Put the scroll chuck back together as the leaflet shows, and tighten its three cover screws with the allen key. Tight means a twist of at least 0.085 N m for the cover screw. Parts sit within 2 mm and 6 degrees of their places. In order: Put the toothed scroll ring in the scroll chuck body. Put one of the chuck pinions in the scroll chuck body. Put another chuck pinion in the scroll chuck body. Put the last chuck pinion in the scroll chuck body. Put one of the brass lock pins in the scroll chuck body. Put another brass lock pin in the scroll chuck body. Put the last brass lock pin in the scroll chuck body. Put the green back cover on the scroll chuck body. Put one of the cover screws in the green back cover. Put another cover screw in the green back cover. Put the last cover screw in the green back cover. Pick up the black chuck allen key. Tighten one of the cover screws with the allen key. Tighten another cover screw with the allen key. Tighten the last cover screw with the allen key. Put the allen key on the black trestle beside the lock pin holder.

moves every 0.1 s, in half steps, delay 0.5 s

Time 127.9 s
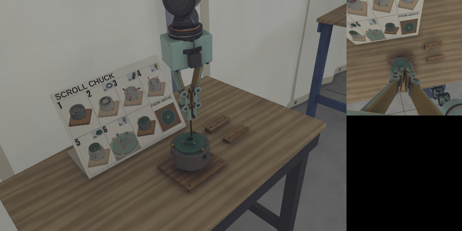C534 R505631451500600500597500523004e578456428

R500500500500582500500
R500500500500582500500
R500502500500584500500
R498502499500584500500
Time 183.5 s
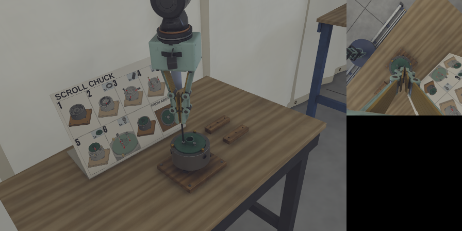C534 R499630445500600500401500512004e575458424

R500500500500416500500
R500500500500416500500
R500500500500416500500
R500500500500414500500
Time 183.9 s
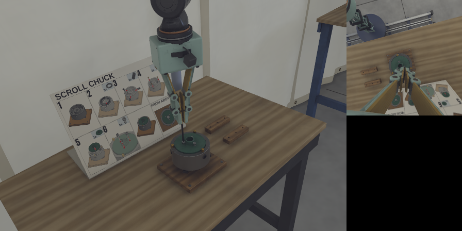C534 R499630445500600500412500453004e575458424

R500500500500414500500
R500500500500416500500
R500500500500416500500
R500500500500416500500
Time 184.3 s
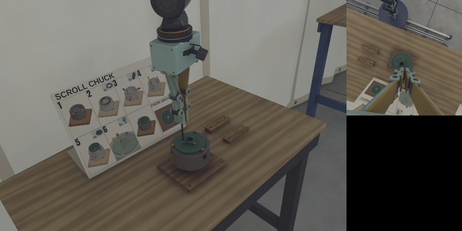C534 R499630445500600500455500411004e575458424

R500500500500416500500
R500500500500416500500
R500500500500414500500
R500500500500414500500
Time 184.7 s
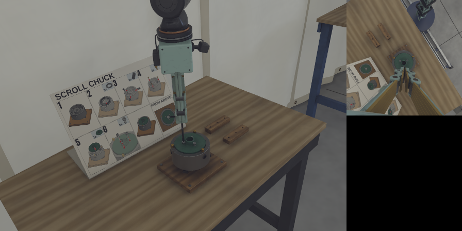C534 R499630445500600500515500401004e575458424

R500498500502416501500
R500500500502416501500
R500500500500416500500
R500500500500416500500
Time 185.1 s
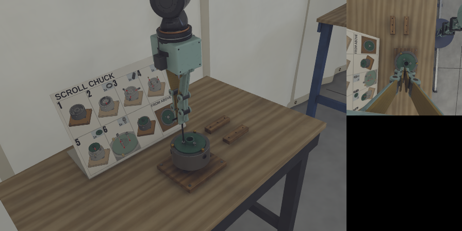C534 R499630445500600500570499428004e574458424

R502500501498416499500
R500500500500414500500
R499502502500428500500
R500504500500450500500
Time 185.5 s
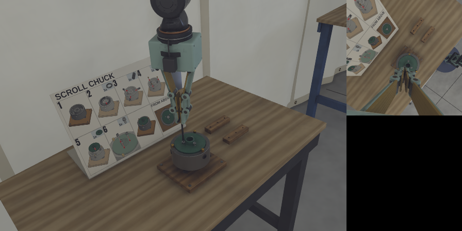C534 R499630445500600500598500482004e574458424

R500508500500472500500
R500512500
R500508500500516500500
R502504501500550500500
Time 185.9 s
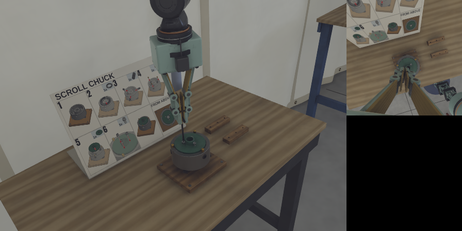C534 R499630445500600500592500539004e574458424

R500500500500574500500
R500500500500582500500
R500500500500582500500
R500500500500582500500
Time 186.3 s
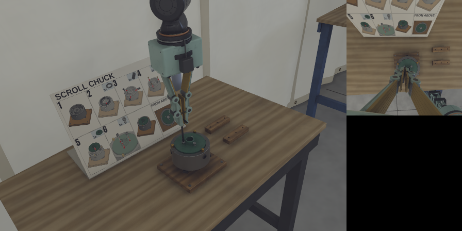C534 R498632445500600500589500547004e573459424

R500500500500582500500
R500500500500582500500
R500500500500582500500
R500500500500584500500
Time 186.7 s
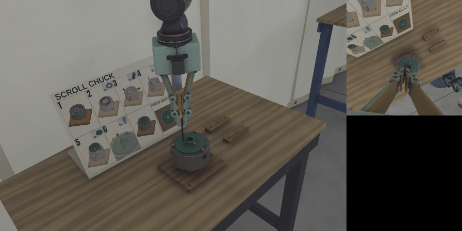C534 R498632445500600500600500492004e573459424

R500500500500584500500
R500500500500584500500
R500500500500582500500
R500500500500582500500
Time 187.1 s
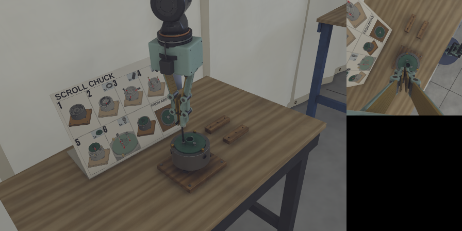C534 R499632445500600500578500437004e573459424

R500500500500584500500
R500500500500584500500
R500500500500584500500
R500500500500582500500
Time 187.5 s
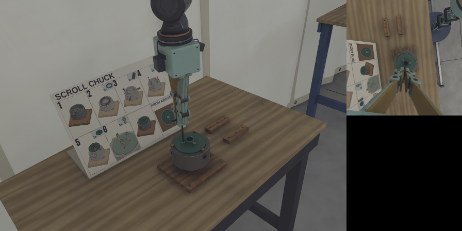C534 R499632445500600500528500404004e573459424

R500500500500582500500
R500500500500584500500
R500500500500584500500
R502500501500584500500
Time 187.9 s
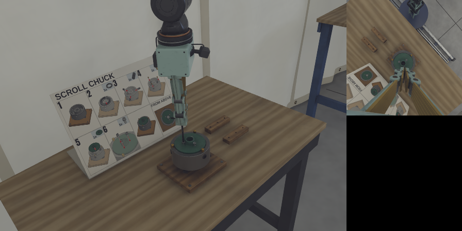C534 R498632445500600500469500405004e573459424

R502500501500584500500
R500500500500584500500
R500500500500582500500
R500500500500582500500
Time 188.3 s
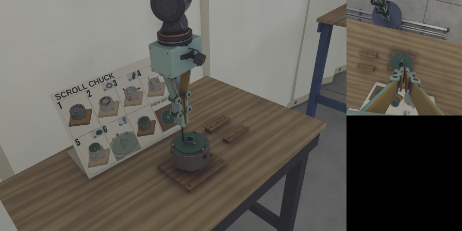C534 R498632445500600500420500440004e573459424

R500500500500584500500
R500500500498584499500
R500500500498584499500
R500500500500584500500
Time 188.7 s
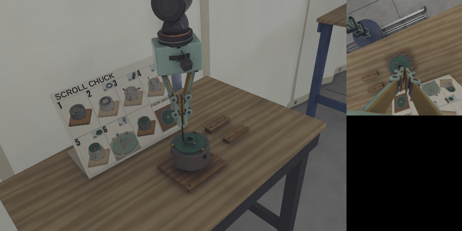C534 R499632445500600500400500496004e573459424

R500500500500582500500
R500500500500582500500
R500500500500584500500
R500500500500584500500
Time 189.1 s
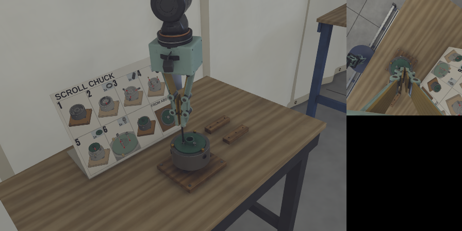C534 R498632445500600500416500554004e573459425

R500500500500584500500
R500500500500568500500
R502500501500536500500
hold
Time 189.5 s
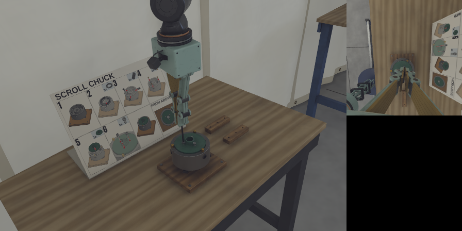C534 R498632445500600500461500592004e573459425

R500500500
hold
R500498500501498498500
R500494500500490500500
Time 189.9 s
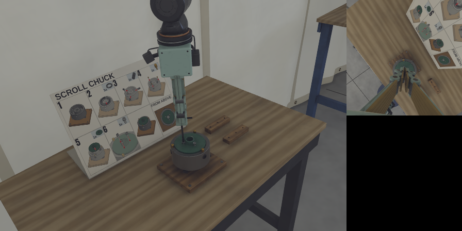C534 R499632445500600500506500600004e573459425

R502488501500480500500
R502488501500470500500
R500492500500456500500
R498498499500436500500
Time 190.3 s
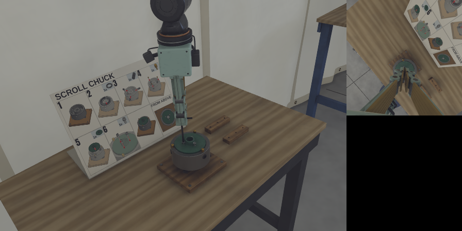C534 R498632445500600500506500600004e573459424

R500498500500422500500
R500500500500416500500
R500500500500416500500
R500500500500416500500
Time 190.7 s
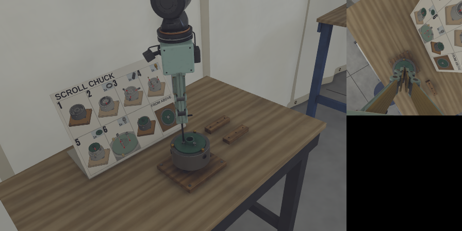C534 R499631445500600500485500599004e574458424

R500500500500416500500
R500500500500416500500
R500500500500416500500
R500500500500416500500
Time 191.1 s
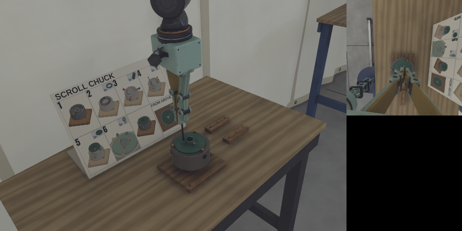C534 R499630445500600500432500574004e575458424

R500500500500416500500
R500500500500414500500
R500500500500414500500
R500500500500416500500
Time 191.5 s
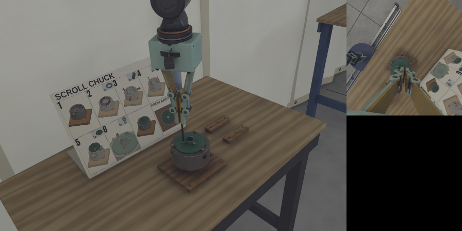C534 R499630445500600500402500522004e575458424

R500500500500416500500
R500500500500416500500
R500500500500414500500
R500500500500414500500
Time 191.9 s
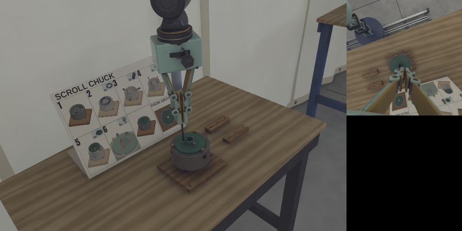C534 R499630445500600500408500461004e575458424

R500500500500416500500
R500500500500416500500
R500500500500416500500
R500500500500416500500
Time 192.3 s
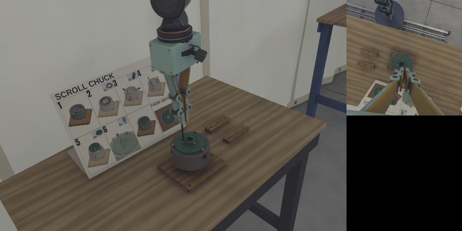C534 R499630445500600500447500415004e575458424

R500500500500416500500
R500500500500414500500
R500500500500414500500
R500500500500416500500
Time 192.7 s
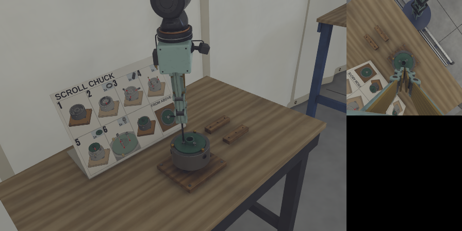C534 R499630445500600500506500400004e574458424

R500500500500416500500
R500500500500416500500
R500498500500416500500
R500498500500414500500
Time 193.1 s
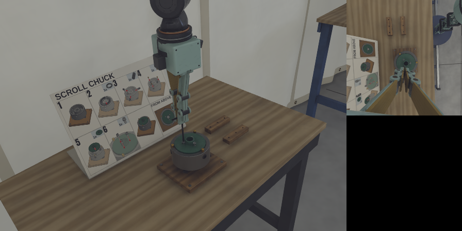C534 R499630445500600500563500422004e574458424

R500500500499414502500
R500500500499416502500
R500500500500418500500
R500502500500436500500
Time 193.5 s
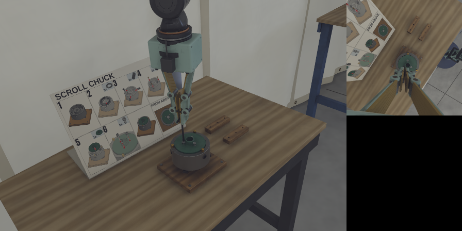C534 R499630445501600500598499480004e574458424

R500508500500458500500
R500510500500480500500
R500510500500498500500
R500506500500530500500
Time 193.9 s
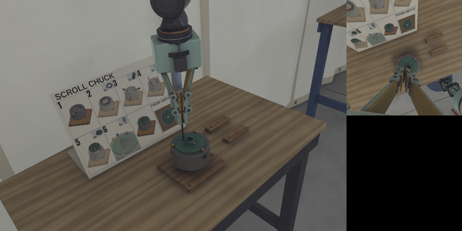C534 R499630445500600500595500533004e574458424

R500504500500562500500
R500500500500580500500
R500500500500582500500
R500500500500582500500
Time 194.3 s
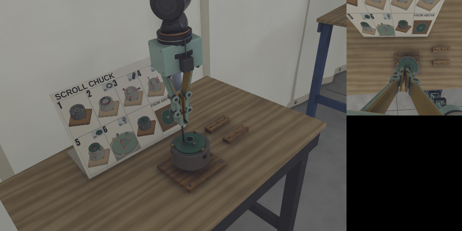C534 R498632445500600500587500550004e573459424

R500500500500582500500
R500500500500582500500
R502500501500582500500
R502500501500584500500
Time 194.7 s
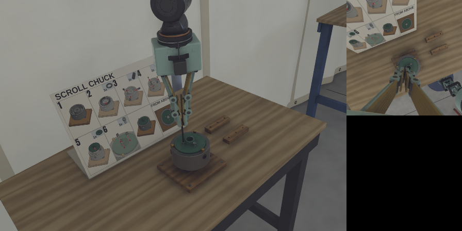C534 R498632445500600500600500501004e573459424

R500500500500584500500
R500500500501582498500
R500500500501582498500
R500500500500584500500
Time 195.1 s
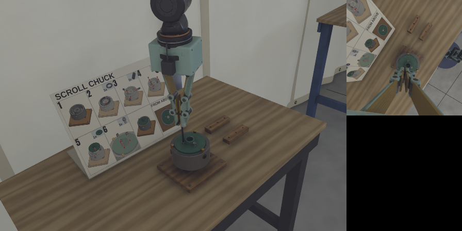C534 R499632445500600500583500445004e573459424

R502500501500584500500
R500500500500584500500
R500500500498584499500
R500500500500584500500
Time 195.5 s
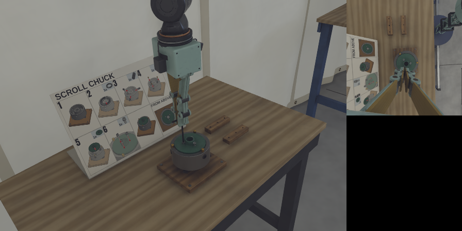C534 R498632445500600500530500405004e573459424

R500500500500582500500
R500500500500582500500
R500500500500584500500
R500500500500584500500
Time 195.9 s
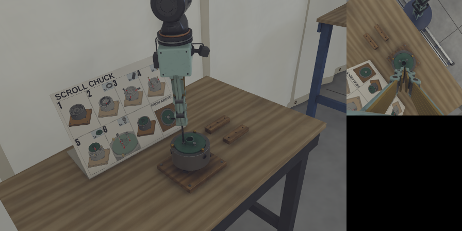C534 R499632445500600500477500403004e573459425

R500500500500584500500
R500500500500582500500
R500500500500584500500
R500500500500584500500
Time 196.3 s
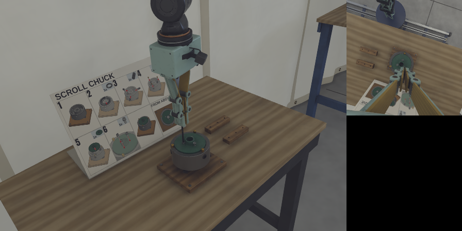C534 R499633445500600500426500433004e573459425

R500500500500584500500
R502500501500582500500
R502500501500582500500
R500500500500584500500
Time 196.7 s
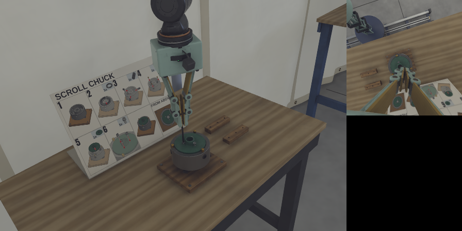C534 R499633445500600500401500487004e573459424

R500500500500584497500
R500500500500584497500
R500500500500582500500
R502500501500584500500
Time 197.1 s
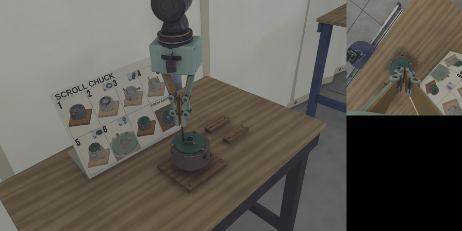C534 R499633445499600500411500546004e574459425

R502500501500584500500
R500500500500582497500
R501500498501556498500
hold
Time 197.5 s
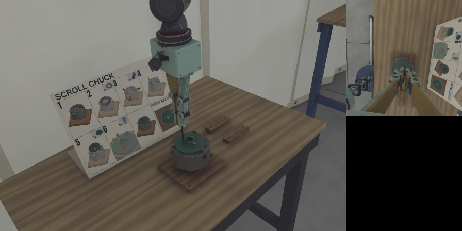C534 R498633445500600500453500588004e573459425

hold
hold
R500496500498492499500
R500490500498484499500
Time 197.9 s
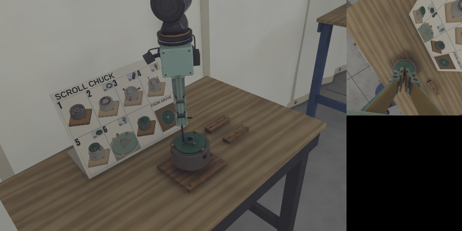C534 R498633445500600500505500600004e573459425

R502488501500474500500
R500490500500462500500
R500496500500442500500
R500498500501426498500
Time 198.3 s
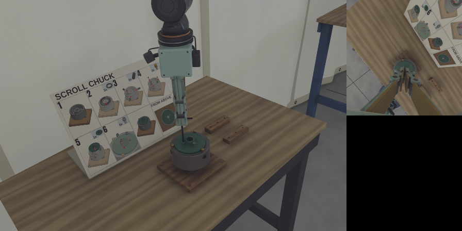C534 R499632445500600500503500600004e573459424

R500500500500418500500
R500500500500418500500
R500500500500418500500
R500500500500416500500
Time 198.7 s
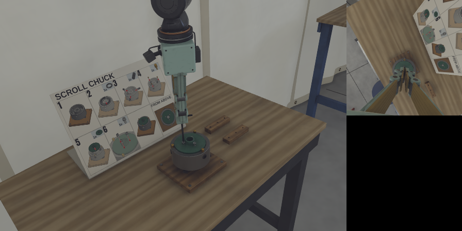C534 R499631445500600500477500597004e574458424

R500500500500416500500
R500500500500416500500
R500500500500416500500
R500500500500416500500
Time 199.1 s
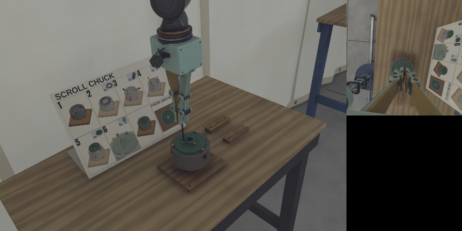C534 R499631445500600500426500567004e574458424

R500500500500416500500
R500500500500416500500
R500500500500414500500
R500500500500414500500
